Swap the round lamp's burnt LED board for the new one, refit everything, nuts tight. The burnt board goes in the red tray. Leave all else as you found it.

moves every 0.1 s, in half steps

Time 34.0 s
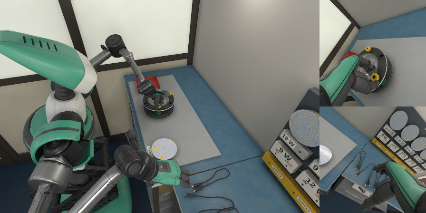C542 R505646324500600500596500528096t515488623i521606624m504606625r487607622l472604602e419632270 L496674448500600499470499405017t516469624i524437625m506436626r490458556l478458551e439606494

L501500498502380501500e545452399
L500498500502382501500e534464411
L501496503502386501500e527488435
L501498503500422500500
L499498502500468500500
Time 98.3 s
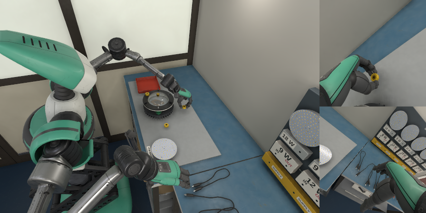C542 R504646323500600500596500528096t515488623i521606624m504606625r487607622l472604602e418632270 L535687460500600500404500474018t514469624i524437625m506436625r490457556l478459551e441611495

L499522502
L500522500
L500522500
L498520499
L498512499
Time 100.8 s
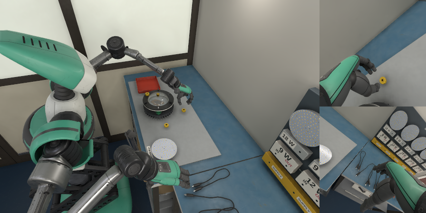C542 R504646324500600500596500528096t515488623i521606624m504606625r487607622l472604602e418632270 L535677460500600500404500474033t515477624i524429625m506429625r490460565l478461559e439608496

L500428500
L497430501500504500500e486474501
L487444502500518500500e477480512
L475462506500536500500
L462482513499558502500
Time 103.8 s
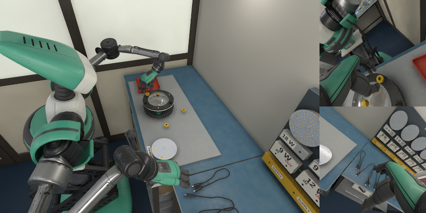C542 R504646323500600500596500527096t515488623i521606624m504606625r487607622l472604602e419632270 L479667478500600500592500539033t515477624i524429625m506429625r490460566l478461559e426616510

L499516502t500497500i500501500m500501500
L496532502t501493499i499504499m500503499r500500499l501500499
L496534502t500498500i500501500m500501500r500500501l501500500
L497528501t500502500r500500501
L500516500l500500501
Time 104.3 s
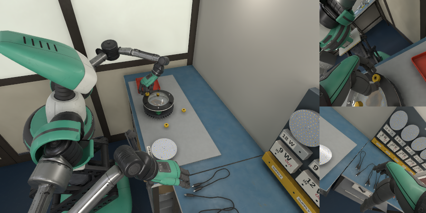C542 R504646324500600500596500528096t515488623i521606624m504606625r487607622l472604602e419632270 L479673479500600500592500539027t515473624i524431625m506431625r490460566l479461559e426619510

L500506500
hold
hold
L500498500t500498500i500503500m500503500
L502496501500498500500t500495500i500505500m500505500
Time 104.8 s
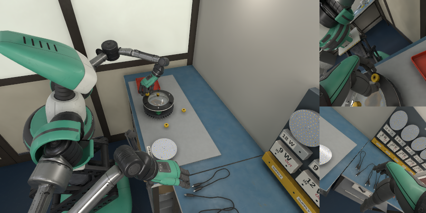C542 R504646324500600500596500527096t515488623i521606624m504606625r487607622l472604602e419632270 L479674479500600500592500539028t515475624i524432625m506432625r490460566l479461560e426620510

L502498501500486500500i500505500m500505500
L500500500500468500500t500496500i500505500m500505500
L498500499500448500500t500496500i500505500m500501500e472500516
L499500502500430500500i499500500m500499500
L498500503501408498500t500497499i499502499m500503499r500500499
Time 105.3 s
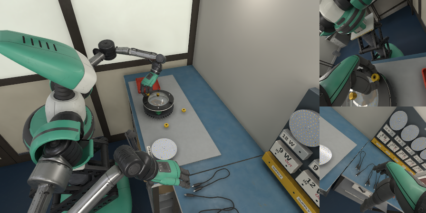C542 R504646323500600500596500528096t515488623i521606624m504606625r487607622l472604602e418632270 L479674479500600500565500576020t515471624i524435626m506435626r490460566l479461560e421620514

L498500503501390498500t501491497i499505498m500507497r500500497l500500498e415510538
L498500503499382497500t502486495i499509497m500510496
L496500502499382497500t502485495i499509497r500500497l501500497
L495498501501380498500t502486496r500500497e387518522
L495500501501382498500r500500497l501499497
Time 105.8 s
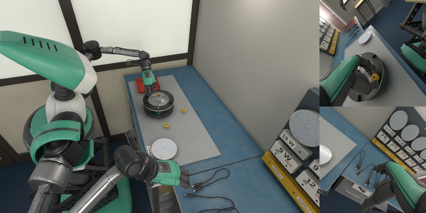C542 R504646323500600500596500527096t515488623i521606624m504606625r487607622l472604602e419632270 L478674479499600501463499593017t514469623i524437625m507436625r490460562l479461556e395624522

L496500500499388497500t503487496r500500497
L496500500499396497500m499509497r500500497l500500498
L497502501500400500500t506486496l500500498
L498502499502402501500r500499497l500500498
L497500498502402501500
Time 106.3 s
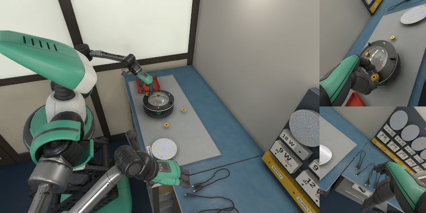C542 R505647324500600500596500527096t515488623i521606624m504606625r487607622l472604602e418632270 L478674479500600499403500524017t515468624i524437625m506436625r491459558l479460553e379629522

L498500496503402499500m499510496l500499498
L498500496503400499500e552470502
L499500495502394501500t503487496i498509498m500510496r499499499
Re497496501 L500498496503386502500e614444488
Re502506501 L502498497504380500500
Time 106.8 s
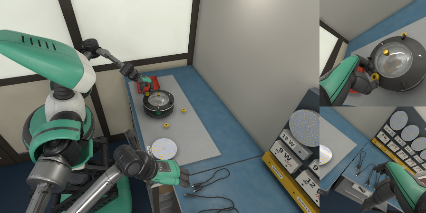C542 R504647324500600500596500528096t515488623i521606624m504606625r487607622l472604602e418631269 L478674478500600498427499432017t516468624i524436625m506436625r490458556l478459551e395621522

L502498497504380500500t502488496r500498499l500499500
L503498495503380502500e622456451
L502498497503380502500e606430434
L503498499503380502500e583422430
L502498501502382501500e562442437
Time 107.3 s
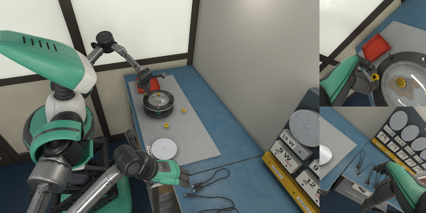C542 R504646324500600500596500528096t515488623i521606624m504606625r487607622l472604602e418631270 L479674478501600499529499404017t516469624i524437625m506437625r490457556l478458551e423606508

L502498501502416501500e539468458
L502498501502462501500
Lt501486496m500508497
hold
Lt501487496i499507497m500507497
L502496501t500494499i499503499m500503499
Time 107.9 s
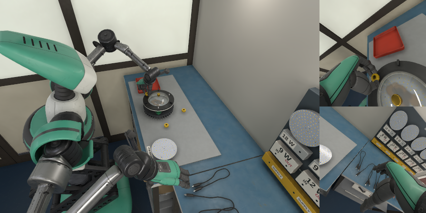C542 R504646323500600500596500527096t515488623i521606624m504606625r487607622l472604602e418631270 L479674478500600500554500416017t516469624i524437625m506437625r490457556l478458551e428602503

L502494501500502500500t500501500i500499500m500500499
L502492501500536500500m500499500
L500490500500584500500t501501500i500498500m500499500e460488521
L499490502500612500500t501502500i500498500m500499500e437488533
L497494501499618502500t500504500i500496500m500497500
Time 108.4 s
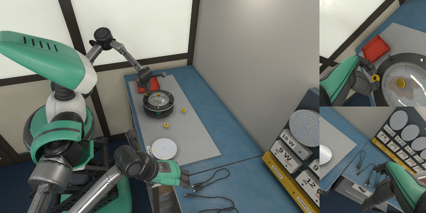C542 R504646323500600500596500528096t515488623i521606624m504606625r487607622l472604602e418631270 L479672478500600500506500400021t516471624i524435625m506434625r490457556l478458551e420600507

L498498499499618502500i500496500m500496500r500502504l501502502
L498500499500618500500t499503500r500501503l501502503e393570565
L498500499500618500500i500498500r500502507l501502506
L499502502500618500500r500501504
L499500502500614500500t500501500r500500504l500501503
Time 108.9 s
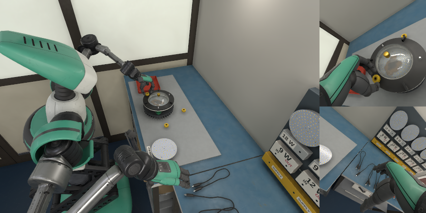C542 R504646324500600500596500528096t515488623i521606624m504606625r487607622l472604602e418631270 L479672478499600500413499450030t515475624i524430625m506431625r490459562l479461557e392617521

L497500501498606499500r500500502l500500502
L499502502497600501500r500500502l500500502
L501502503497596501500
L501502503497596501500r500501501
L499500502497598501500r500501501
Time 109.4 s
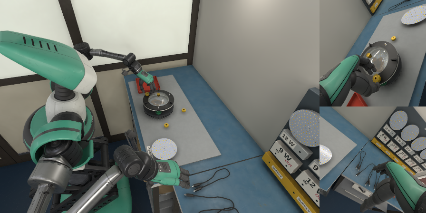C542 R504646324500600500596500527096t515488623i521606624m504606625r487607622l472604602e418631270 L479672478500600500405499532030t515476624i524431625m506430625r490459565l479461559e380627522

L500498500498598499500
L500500500500602500500r500500501
L500500500499612502500
L502500501499618502500
L502500501497620501500e605472478
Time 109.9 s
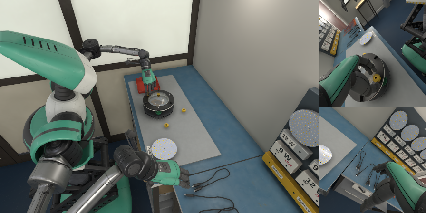C542 R504646324500600500596500527096t515488623i521606624m504606625r487607622l472604602e418631270 L479672479500600501484500599030t515476624i524430625m506431625r490460566l479461559e398621521

Re504506500 L500500500499620502500
L498502499500620500500
L498508499502620501500e594484458
L500508500502620501500e583476453
L499504502503598502500
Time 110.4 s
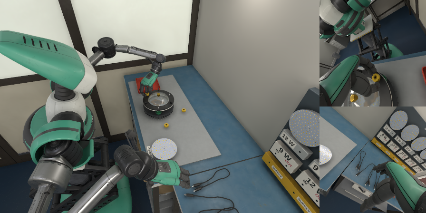C542 R504646324500600500596500527096t515488623i521606624m504606625r487607622l472604602e419632270 L479673478501600499581500558030t515476624i524430625m506431625r490460566l479461559e423616512

L499502502503552502500
hold
hold
hold
L500500500500498500500t500496500i500504500m500505500
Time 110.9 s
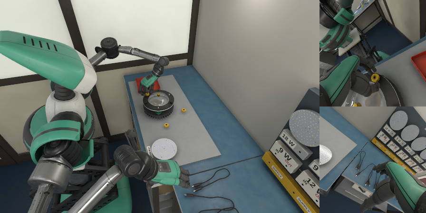C542 R504646324500600500596500528096t515488623i521606624m504606625r487607622l472604602e419632270 L479674479500600500592500538030t515476624i524430625m506431625r490460566l479461559e426615509

L499500502500496500500
L499500502500496500500i500505500m500505500
L499500502500488500500t500497500i500505500m500505500
L501500503500448500500i500505500m500500499
L502500504501406498500t500497500i500501500m500500499e447504532
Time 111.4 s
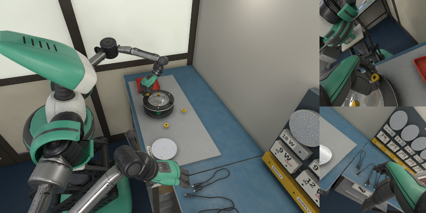C542 R504646323500600500596500528096t515488623i521606624m504606625r487607622l472604602e419632270 L479674479500600500584500554021t515471624i524436626m506435626r490460566l479461559e424616511

L500500504501386498500t500499500i499502500m500504499
L498500503500380500500t500494498i499505498m500508498r500500498l500500499
L498500503498380499500t501489497i499508498m500511497r500500497l501500497e396516539
L498500503499380497500t501489497
L496500502501380498500r500500497l501499497
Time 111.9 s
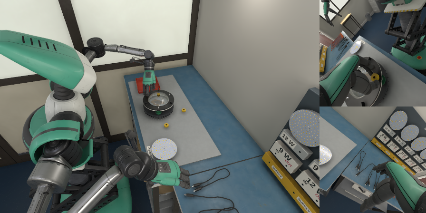C542 R504646323500600500596500527096t515488623i521606624m504606625r487607622l472604602e418631269 L478674479500600500492499600018t516468624i524437626m507434626r490460563l479461557e400620521

L496502502501380498500i498507498m499510496r500500497
L497502501501388498500r500500497l500500498
L497500501499396497500r500500497l500500498
L499502502501400498500l500500498
L499502502500402500500r500499497l500499498
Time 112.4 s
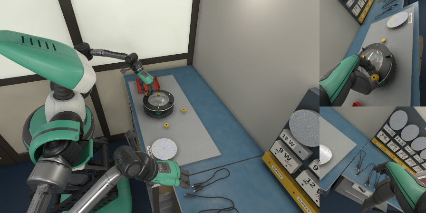C542 R504647323500600500596500527096t515488623i521606624m504606625r487607622l472604602e418632269 L478673478500600500411500546018t515469624i524437626m506435626r490460559l479460553e380628522

L497500501501402498500
L498500499503402499500
L498500499503400499500r499499499l500499499
Re499500502 L498500499501394498500e581450496
L499500497500386500500
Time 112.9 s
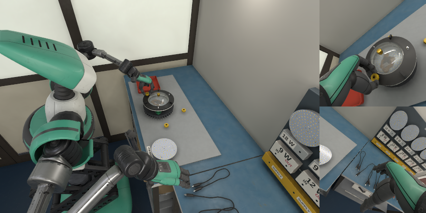C542 R504646324500600500596500528096t515488623i521606624m504606625r487607622l472604602e418631270 L478674478500600499409500458018t516468624i524437626m506435626r490458557l478459552e389622522

L500498500502382501500r500499499
L501498498503380502500e631436454
L501498498504380500500
L501498498503382499500e600462445
L500498500502382501500e581458441
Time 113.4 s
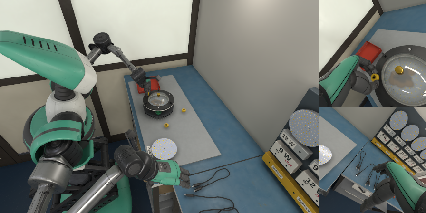C542 R504646324500600500596500528096t515488623i521606624m504606625r487607622l472604602e418631270 L479674478501600499486500401018t516469624i524437626m506435626r490458556l478458551e419609511

L499498502502382501500e562454441
L499498502502416501500t499489497
L500498500500464500500
hold
hold
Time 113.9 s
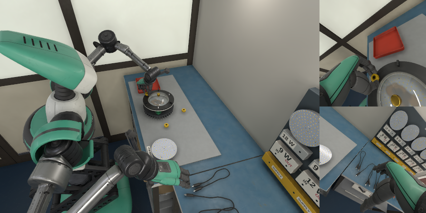C542 R504646324500600500596500528096t515488623i521606624m504606625r487607622l472604602e418631270 L479674478500600500554500416018t516469624i524438625m506436626r490458556l478458551e428603504

L498496499t500490497i499505498m500507497
L498494499500508500500t500495499i500502499m500503499
L500490500500550500500t500501500i500499500m500499500e479488508
L500488500500594500500e456484520
L497490501500614500500t500502500i500498500m500499500e432494537
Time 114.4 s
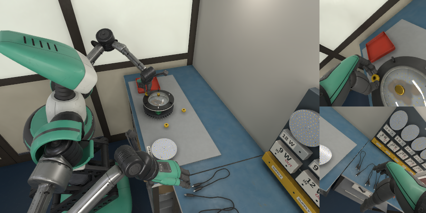C542 R505646323500600500596500527096t515488623i521606624m504606625r487607622l472604602e418631270 L479672478500600500521500402019t516470624i524437625m506435626r490458556l478458551e423601506

L497496501500618500500t500503500i500497500m500497500r500500501e416512548
L500500500499620502500t500505500i500494500m500495500r500502503l500501504e403544559
L500500500499620502500r500502506l500501503
L498502499500618500500t499503500r500501504l501502506e381592553
L497500501498616499500l501501504
